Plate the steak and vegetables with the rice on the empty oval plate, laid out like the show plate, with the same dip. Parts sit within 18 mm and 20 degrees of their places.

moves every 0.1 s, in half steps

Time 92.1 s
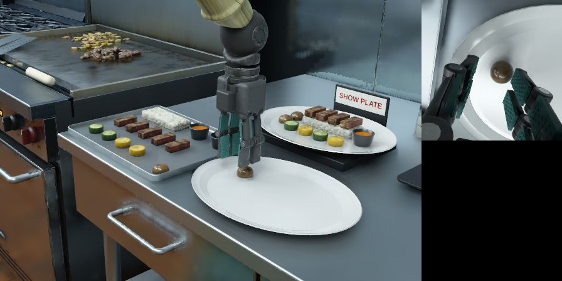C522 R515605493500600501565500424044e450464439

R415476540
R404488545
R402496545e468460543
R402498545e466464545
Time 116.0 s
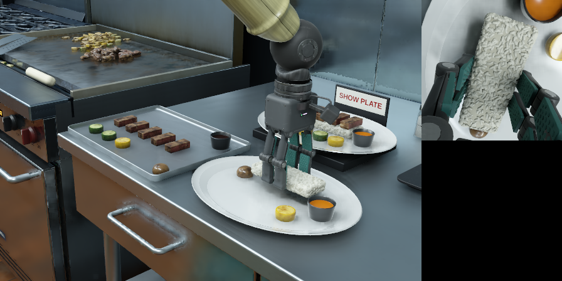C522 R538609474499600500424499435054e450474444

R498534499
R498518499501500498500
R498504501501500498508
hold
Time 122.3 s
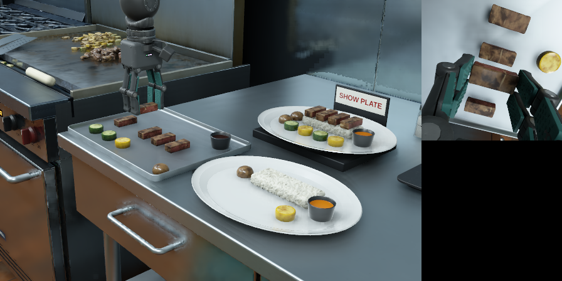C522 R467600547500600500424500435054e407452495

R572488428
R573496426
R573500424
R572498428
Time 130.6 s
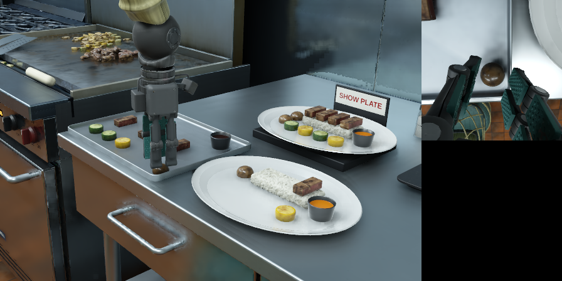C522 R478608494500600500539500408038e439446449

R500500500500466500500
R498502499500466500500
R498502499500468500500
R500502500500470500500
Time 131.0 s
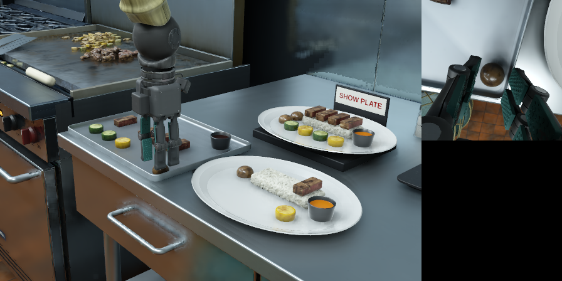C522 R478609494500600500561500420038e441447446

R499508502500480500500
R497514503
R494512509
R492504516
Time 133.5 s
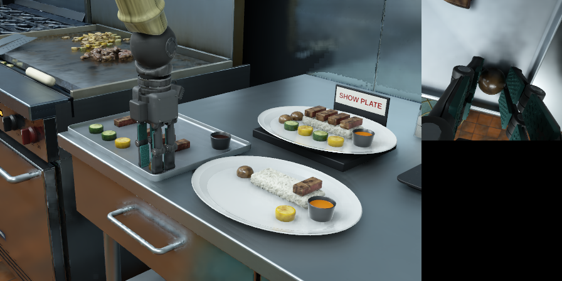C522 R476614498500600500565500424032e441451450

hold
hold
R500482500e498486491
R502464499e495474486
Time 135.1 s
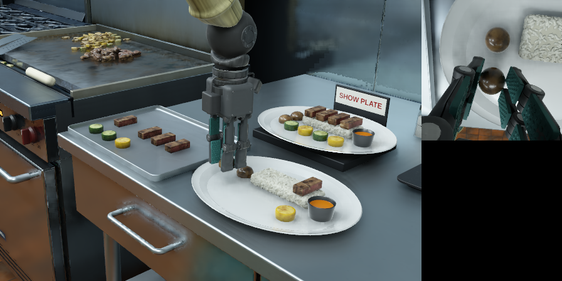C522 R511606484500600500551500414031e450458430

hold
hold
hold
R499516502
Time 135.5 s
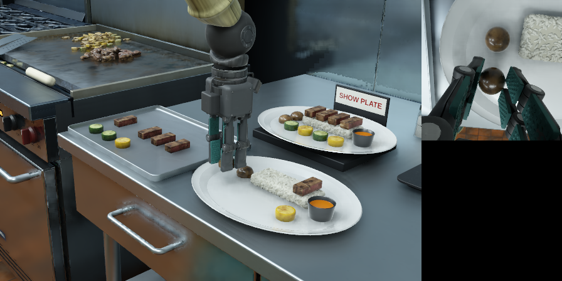C522 R511605484500600500551500414031e450458431

R499530502
R499534502
R500528500
R498518499
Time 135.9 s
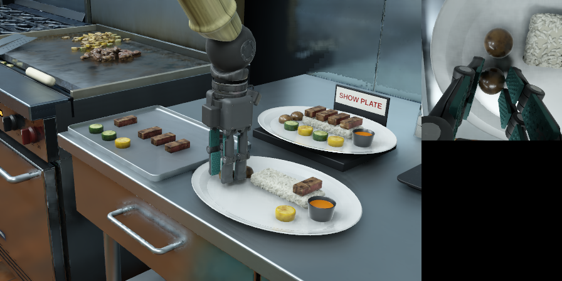C522 R511612484500600500551500414031e451463432

R498506499500500500508
hold
hold
R498500501
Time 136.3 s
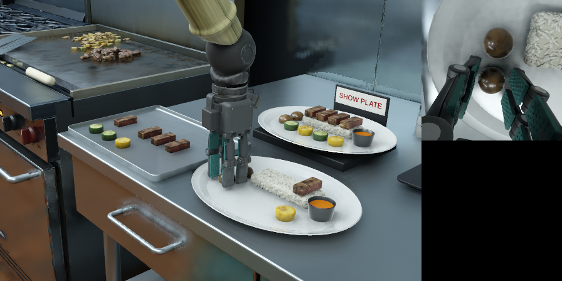C522 R511613484500600500551500414039e451464432

hold
hold
R498480501500498500500
R493462504500494500507
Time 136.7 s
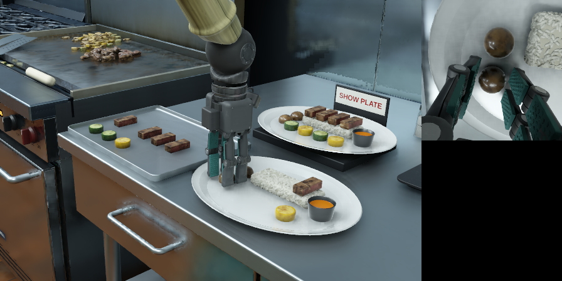C522 R511612484500600500551500414039e451463432

R479454517500484500500
R460460533500474500500
R439474552500468500500
R428488564498466499500e481476532
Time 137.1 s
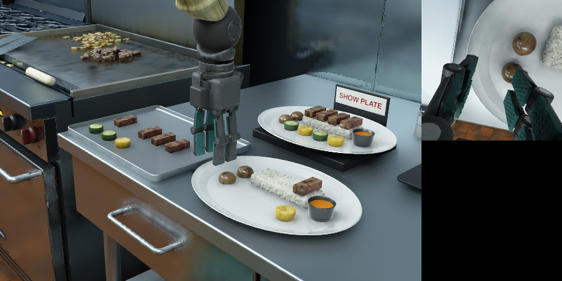C522 R503604491500600500566500425046e448455434

R422496569498466499500
R422496569500466500500
R420498568502466501500
R420500568500466500500
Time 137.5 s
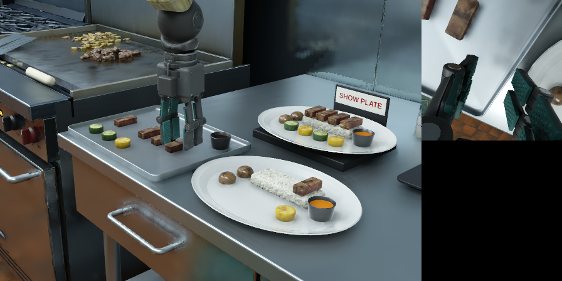C522 R486603506500600500583500444046e444451444

R421500566500466500500
R423500567499466502500e480496538
R421500566499466502500e480500538
R421500566500466500500e476498543
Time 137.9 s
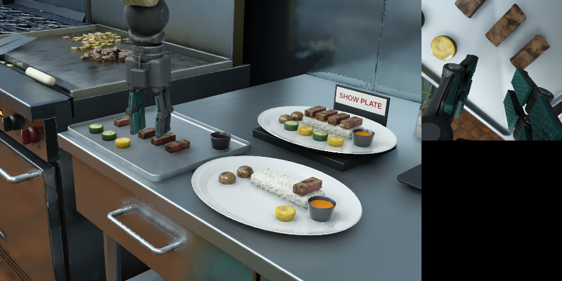C522 R469603521500600500595500468046e438450454

R423498567500466500500
R422498569500468500500
R420500568502466501500
R421502566502466501500
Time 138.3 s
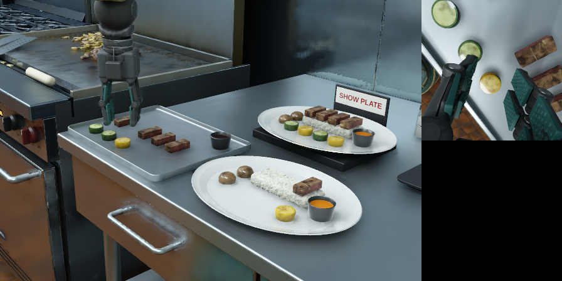C522 R452603536500600500600500494046e432450465

R426504563500468500500e477512542
R429508560500468500500
R444516548499466502500
R463522532499470502500
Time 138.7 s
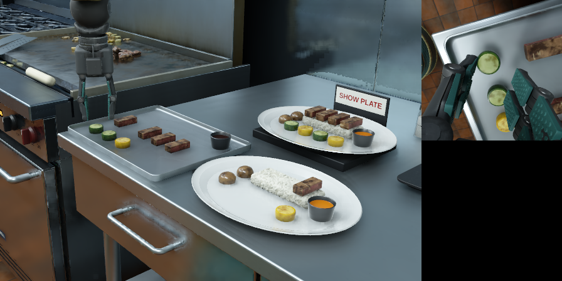C522 R437605549500600499598500519046e428454474

R486514515502482501500
hold
R499500498
hold
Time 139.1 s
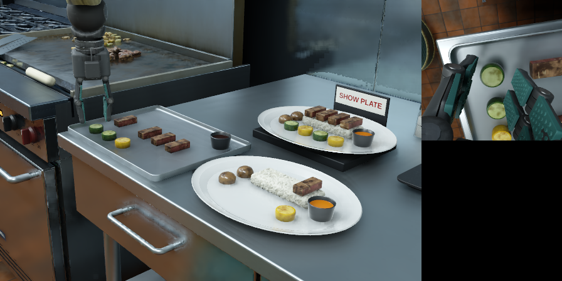C522 R435607551500600500596500527046e428456476

hold
hold
R502500501
R502500499
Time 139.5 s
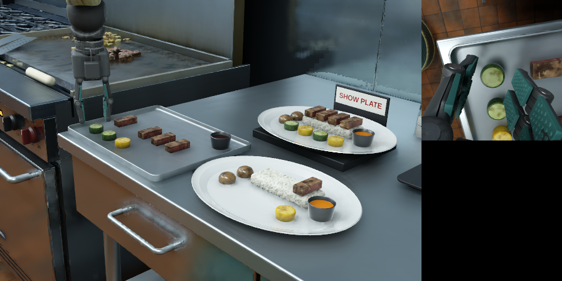C522 R436607551500600500596500527046e428456476

hold
hold
hold
R500514500
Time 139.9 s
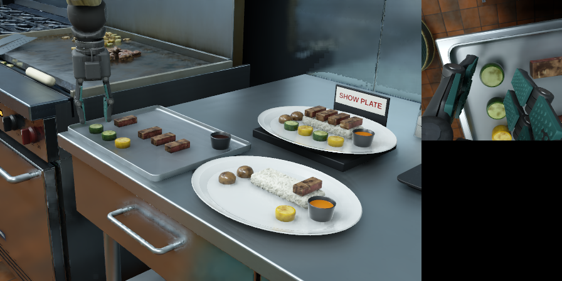C522 R436607551500600500596500527046e428456475

R500526500
R498532499
R500526500
R500516500
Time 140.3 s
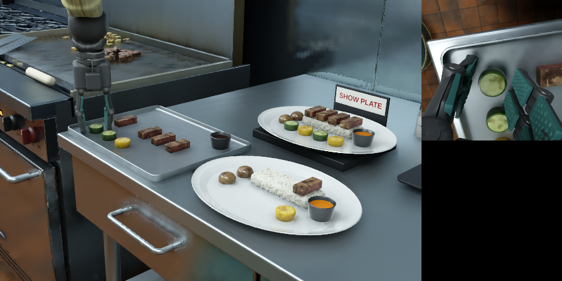C522 R436614551500600500596500527046e428460477

hold
R500500500
R500500500500500500485
hold
hold
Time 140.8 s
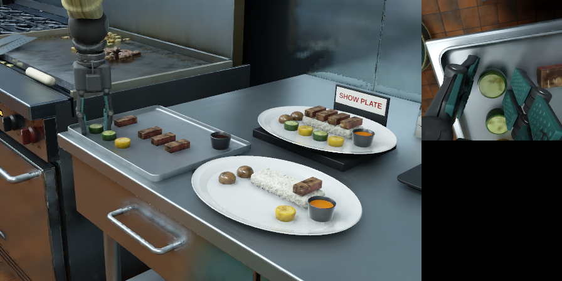C522 R436614551500600500596500527034e428461478

hold
hold
hold
R501480498
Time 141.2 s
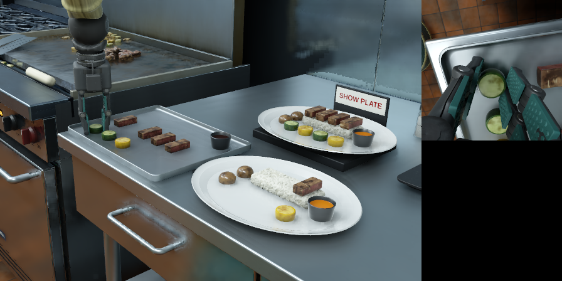C522 R436614551500600500596500527032e428461478

R503460497
R517450484
R534452465e520466454
R555464446e532474440
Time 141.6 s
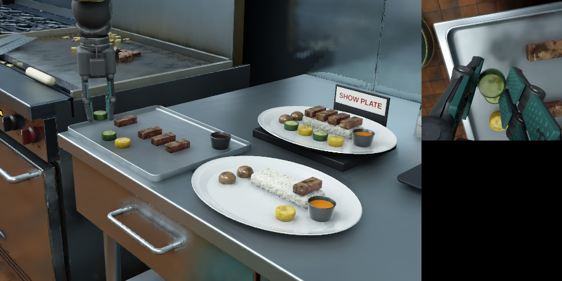C522 R441603545500600500596500527032e430453471

R568480435e537486435
R571494432e539498436
R571498432e537502435
R573498432e535504437
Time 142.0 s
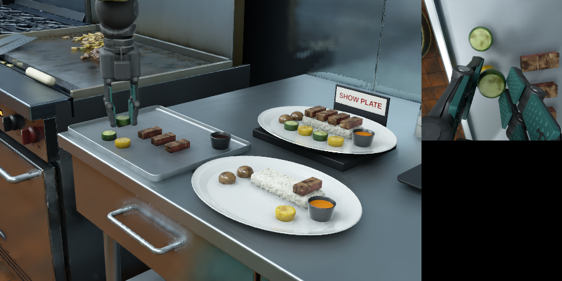C522 R457602530500600500596500527032e438452457

R573498432e533504436
R571500432e531506438
R574500430e529508435
R571500432e527508435
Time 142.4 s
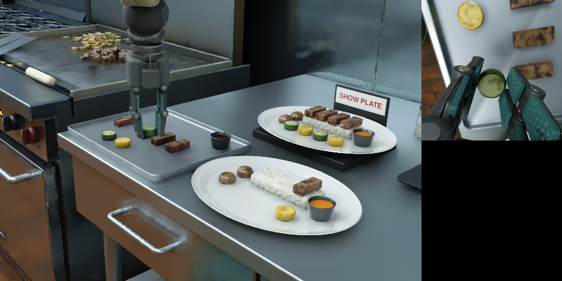C522 R473602515499600501596500527032e445453442

R571498432e527512437
R574500430e524514438
R574500430e522516440
R572500430e520516439
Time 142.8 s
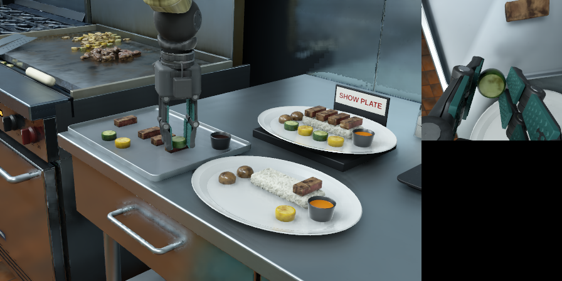C522 R489602499499600500596500527032e450456427

R571498432e517516440
R571500432e517520442
R571500432e514520446
R569504433e513524450
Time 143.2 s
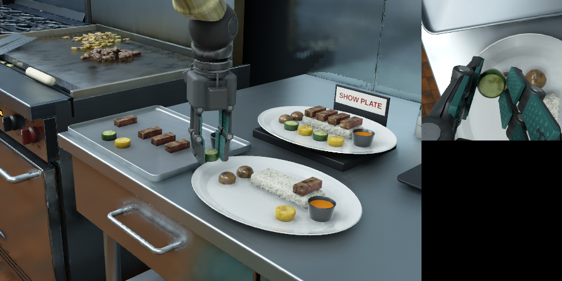C522 R505602483499600500596501527032e454460414

R565508438e512528455
R549514453e509526471
R531520469e508524486
R514514487499500498500e503512497
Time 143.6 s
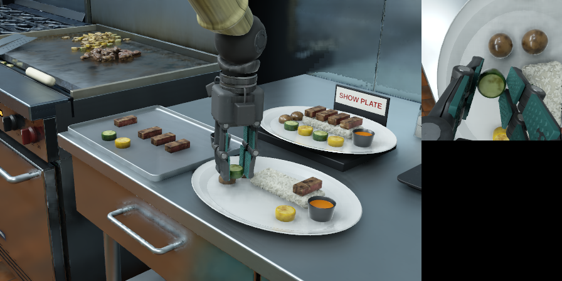C522 R514606474499600500596501527032e456467407

hold
hold
hold
hold
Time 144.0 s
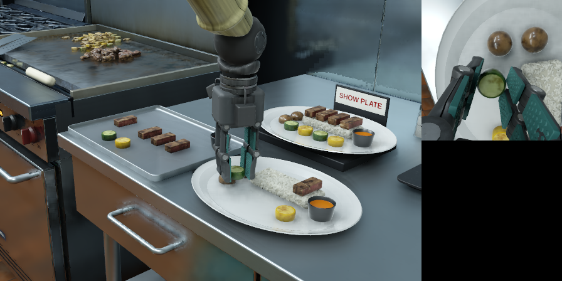C522 R514606474500600500596500527032e456467407

hold
hold
R498498501
hold
hold
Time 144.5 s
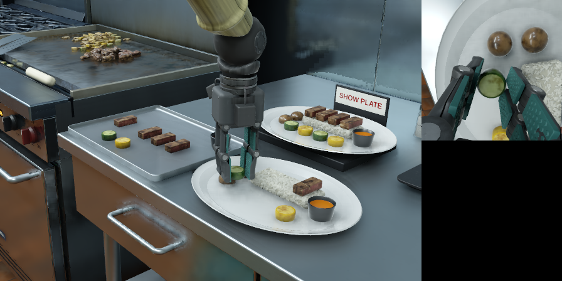C522 R514606474500600500596500527032e456467407

hold
R498514501
R498530501
R498534499
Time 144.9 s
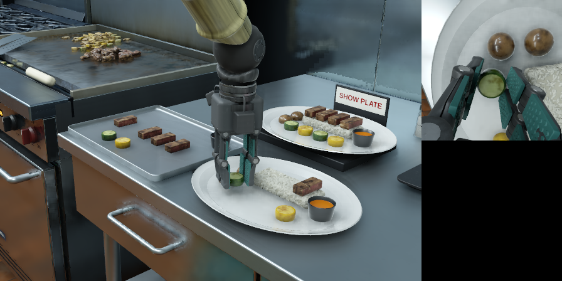C522 R514610474500600500596500527032e456469408

R500528500
R500516500
R498508499500500500508
hold
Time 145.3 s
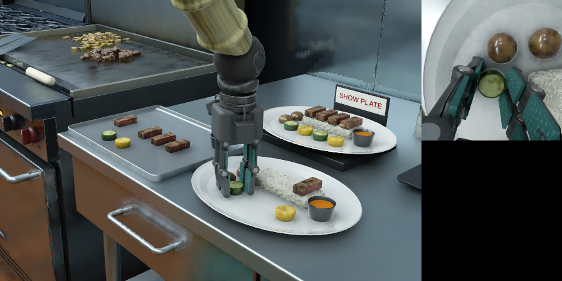C522 R514614474500600500596500527036e457472410

hold
hold
R500498500
hold
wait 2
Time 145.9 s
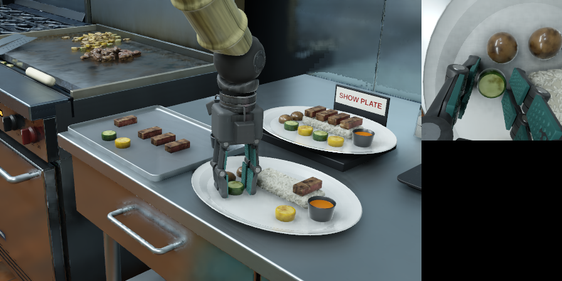C522 R514614474500600500596500527040e457472410

R498478501
R495458505500500500508
R481452518
R460460535500498500500e490464506
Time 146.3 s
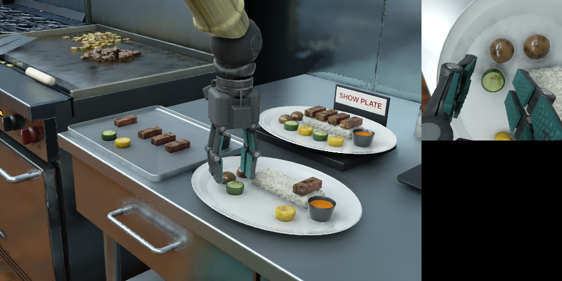C522 R511606476500600500596500527048e456467409

R438472554500496500500
R425486567500494500500
R419494572500494500500
R419496572500494500500e485480556
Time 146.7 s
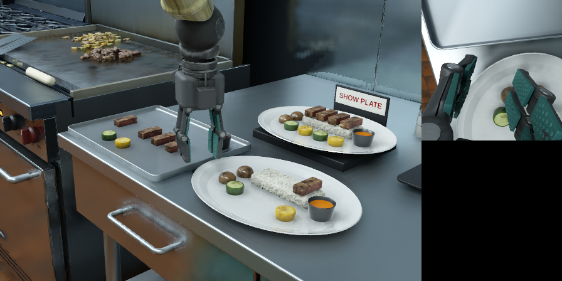C522 R496603491501600500595499531048e453459418

R420498570499492502500e485486556
R420500570499492502500e483486560
R422500571500492500500e480486561
R419500572500492500500e480490563
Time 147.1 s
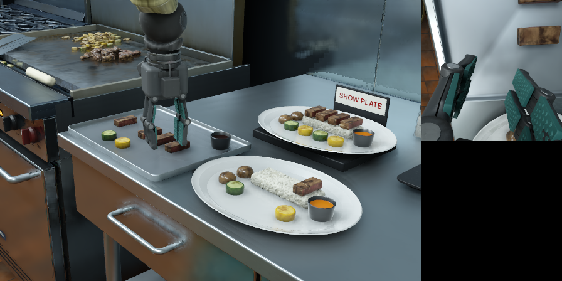C522 R478603507500600500593500537048e449455431

R419500572500492500500
R420500570500492500500
R420502570500494500500
R427508566499496502500
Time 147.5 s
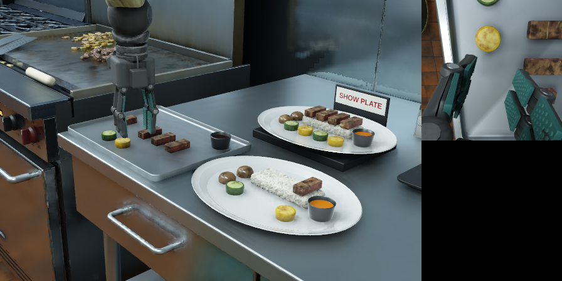C522 R461604523501600500591500541048e443453447

R444516550501496502500e484514545
R462522534e492518531
R482516514500498500500e498514516
Re499502504
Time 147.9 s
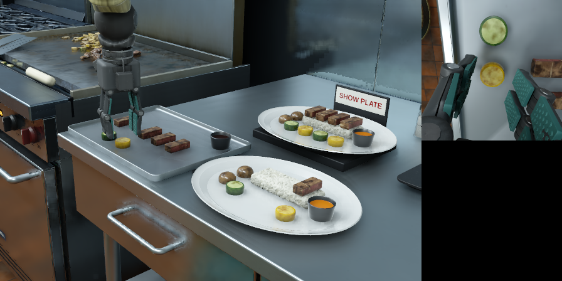C522 R455607529500600499590500543048e440456455

hold
hold
R500512500
R500526500
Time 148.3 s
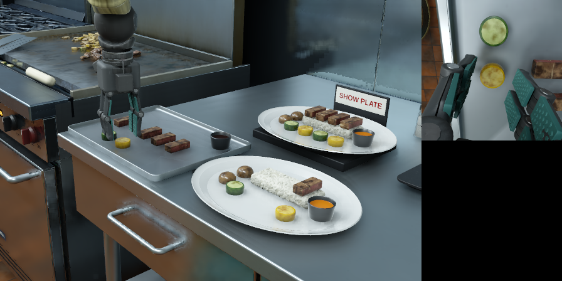C522 R454609529500600500590500543048e440456456

R498532499
R498526499
R500516500
hold
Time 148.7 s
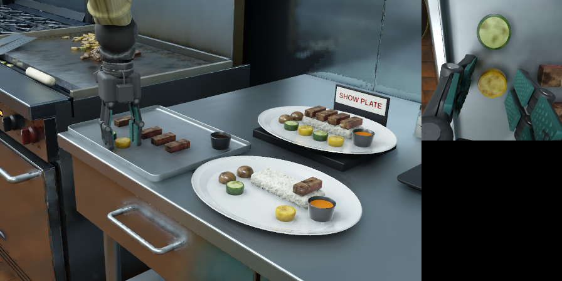C522 R454614529500600500590500543048e441460458

hold
R498500499500500500483
hold
hold
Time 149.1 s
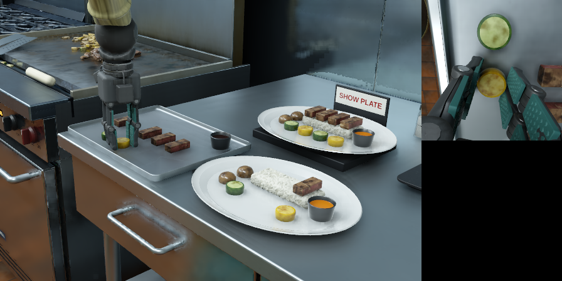C522 R454614529500600500590500543033e441460458

hold
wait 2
R500480500
R503460497
R519448482
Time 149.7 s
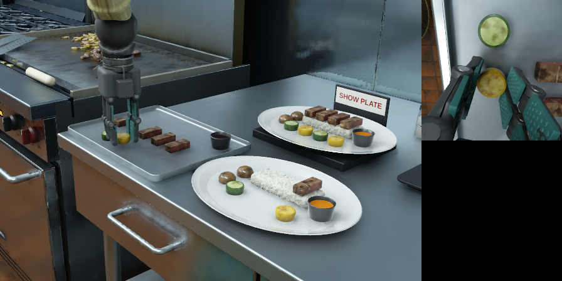C522 R455610528500600500590500543033e440457456

R538450464500498500500e517472440
R560464445500494500500
R571482434500494500500
R578494431500492500500
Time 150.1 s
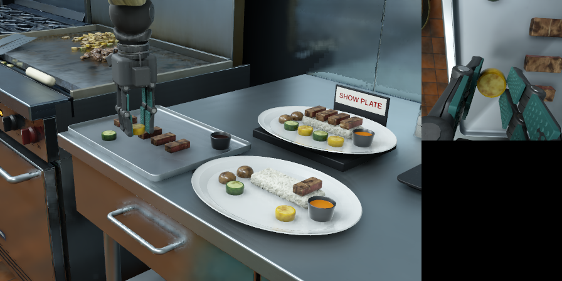C522 R466602517500600500589500546033e445453442

R578498431500490500500e533518422
R576498431500490500500
R579498427500490500500
R577500427500490500500
